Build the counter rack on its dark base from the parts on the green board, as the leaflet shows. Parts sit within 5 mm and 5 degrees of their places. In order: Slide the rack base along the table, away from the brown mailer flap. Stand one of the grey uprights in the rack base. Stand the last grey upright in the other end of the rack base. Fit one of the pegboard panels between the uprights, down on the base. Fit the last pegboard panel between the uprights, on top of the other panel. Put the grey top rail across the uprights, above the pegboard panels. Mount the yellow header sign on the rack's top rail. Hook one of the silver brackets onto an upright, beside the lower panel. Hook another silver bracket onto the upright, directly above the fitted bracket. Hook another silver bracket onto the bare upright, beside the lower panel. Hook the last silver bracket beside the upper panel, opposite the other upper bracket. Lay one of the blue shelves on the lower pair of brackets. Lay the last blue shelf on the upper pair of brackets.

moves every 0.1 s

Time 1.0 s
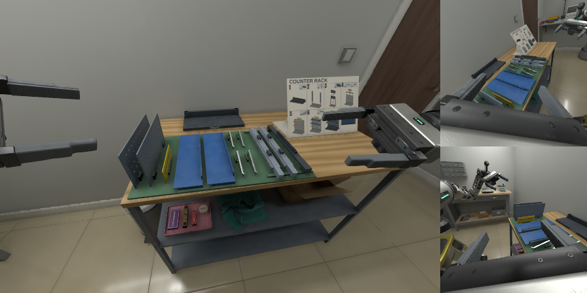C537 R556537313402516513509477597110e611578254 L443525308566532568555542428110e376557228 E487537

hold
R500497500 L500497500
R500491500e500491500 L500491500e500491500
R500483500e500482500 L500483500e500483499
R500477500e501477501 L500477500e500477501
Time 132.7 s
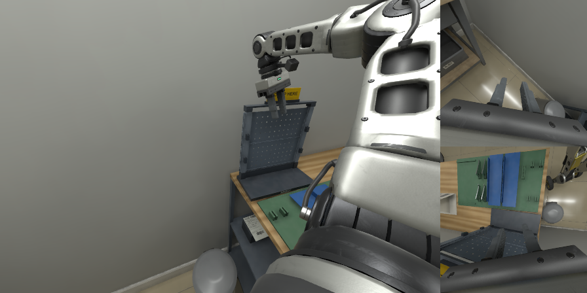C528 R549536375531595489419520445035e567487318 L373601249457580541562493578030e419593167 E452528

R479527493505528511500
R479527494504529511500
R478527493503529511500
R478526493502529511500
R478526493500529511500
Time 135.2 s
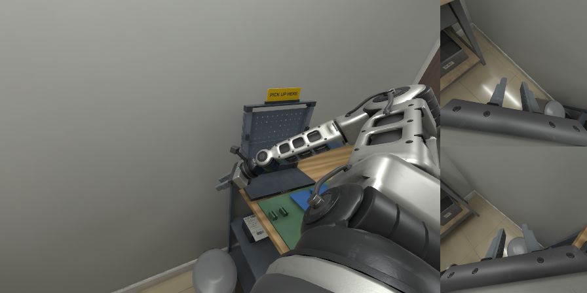C528 R497599361429567521529500596035e586517322 L373601249457580541562493578030e419593167 E452528

hold
R500500500500500500500
B500500499
B500500489
B500500472
R501500500 L500500501 B500500458
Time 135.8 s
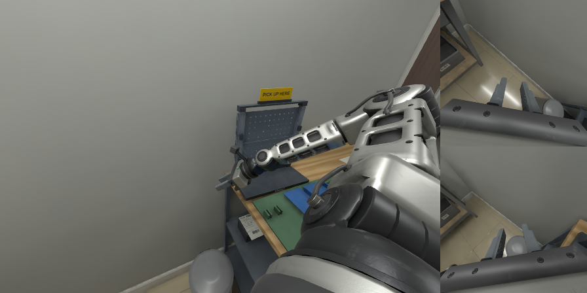C528 R497599361429567521529500596035e585517323 L373602249457580541562493578030e420593166 E452528

R502500500 B500500456
L500500501 B500500466
L500500500
R498500500 L500500499 B496500502
B489500512
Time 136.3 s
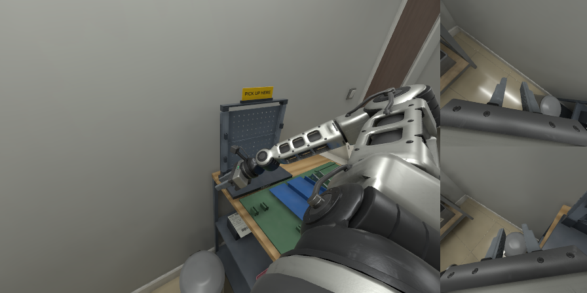C528 R497599360429567521529500596035e587517322 L373602249457580541562493579030e418593168 E452528

B480500518
B472499525
L500499499 B464499531
R500500500 L500500499 B458499538
B452498543
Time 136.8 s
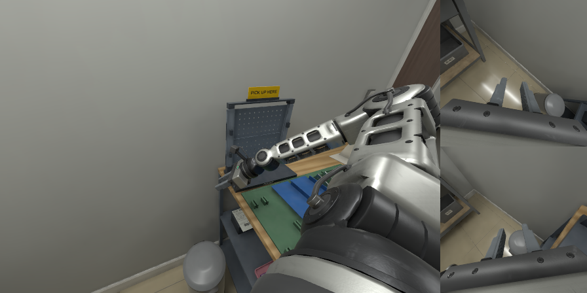C528 R497599361429567521529500596035e586517323 L373602249457580541562493578030e416593171 E452528

B446497548
L501499499 B441497553
R500500499 B437497557
B434497560
L500500500500499500500 B432496561
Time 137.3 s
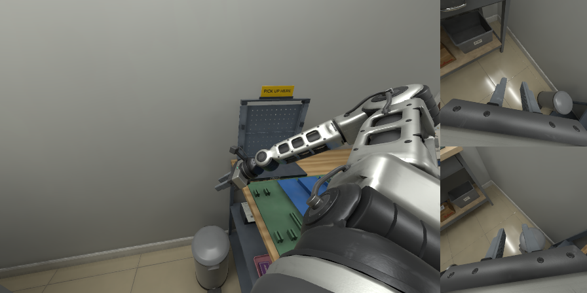C528 R497599361429567521529500596035e586517323 L373602249457580541561492579030e415593172 E452528

B430496563
B429496563
B430496563
B432496561
B435496559
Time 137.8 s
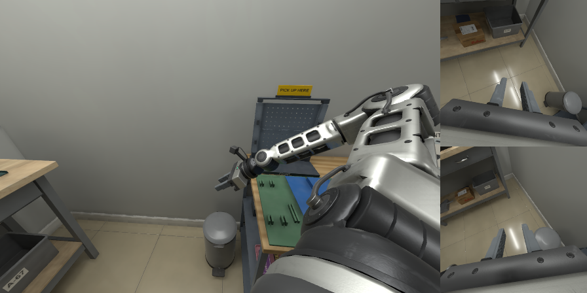C528 R497599361429567521529500596035e586517323 L373602249457580541561492579030e419593167 E452528

B438496556
B442497552
L500500501 B447498548
B453498543
R500500501 B459498537
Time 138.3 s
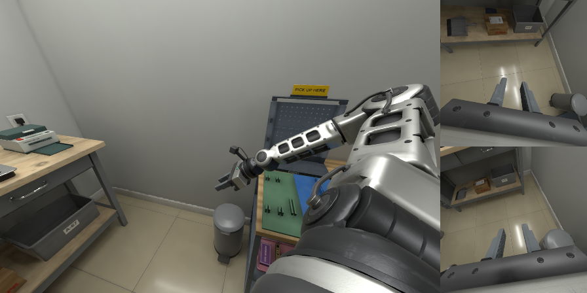C528 R497599361429567521529500596035e585517323 L373601249457580541561492579030e416593170 E452528

B466499530
L500500501 B474500524
B482500517
R501501501 L499501502 B490500509
R501501501
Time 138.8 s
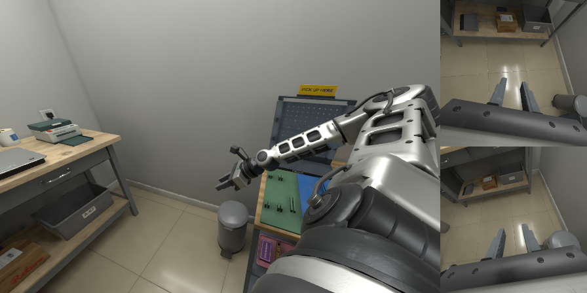C528 R497599361429567521529500596035e586517322 L373601249456580541561492579030e419593168 E452528

B501500496
R499500500 B502500491
L500500500500501500500 B502500486
B503500482
B504500477
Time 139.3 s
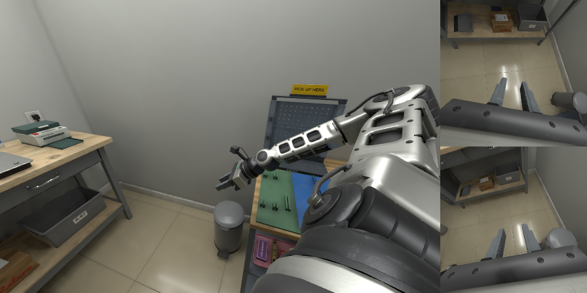C528 R497599361429567521529500596035e586517322 L373601249457580542562492578030e419593167 E452528

R500500500 L500500501 B505500471
B505500466
R501500500 B506500462
B507500458
B508499453
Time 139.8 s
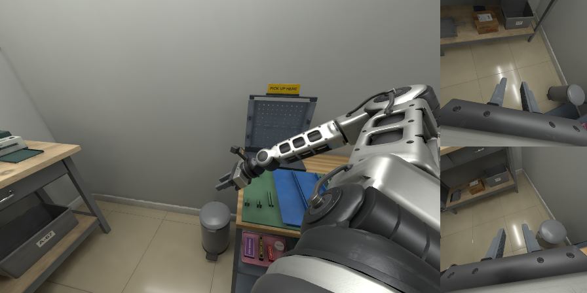C528 R498599361429567521529500596035e585517323 L373601249457580542562493578030e420593166 E452528

L500500501 B509499449
B510499445
B511500441
B511500438
R501500500 B511499434
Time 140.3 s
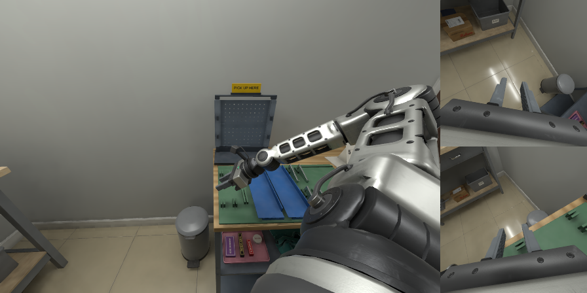C528 R498599361429567521529500596035e585517323 L373601250457580541562493578030e421593165 E452528

B512499431
B513499428
B513499426
B513499423
B514499421
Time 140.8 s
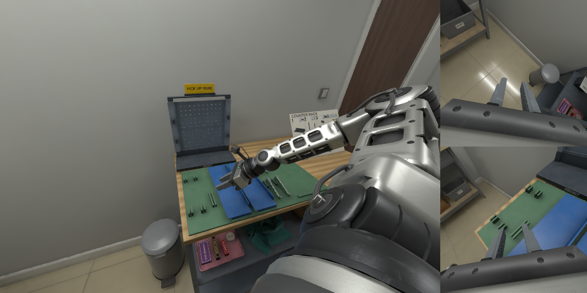C528 R498599361429567521529500596035e587517322 L373601250457580541562493578030e419593168 E452528

B514499419
L500500501 B514499417
B515499416
B515499416
B515499415
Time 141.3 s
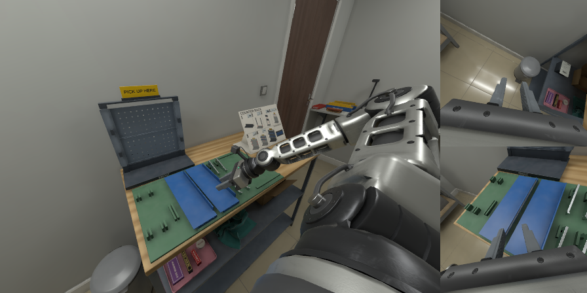C528 R498599361429567521529500596035e584517324 L373601250457580541562493578030e421593165 E452528

B515499414
B515499414
B515499415
B515499415
B514498416
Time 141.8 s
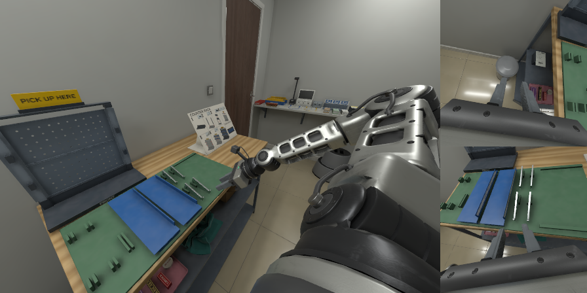C528 R498599361429567521529500596035e584517324 L373601250457580541562493578030e421593165 E452528

B514498417
B514499419
B514500420
B514499422
B513499424
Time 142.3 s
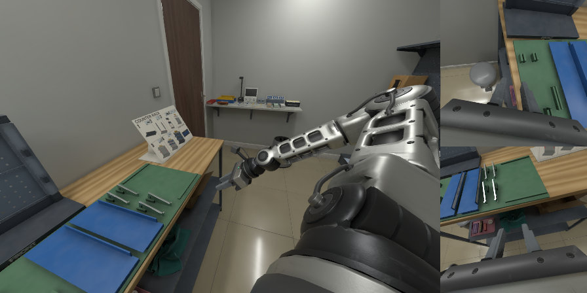C528 R498599361429567521529500596035e584517323 L373601250457580541562493578030e421593165 E452528

B513499427
B512499430
L500500499 B512499433
B511500437
B511500440
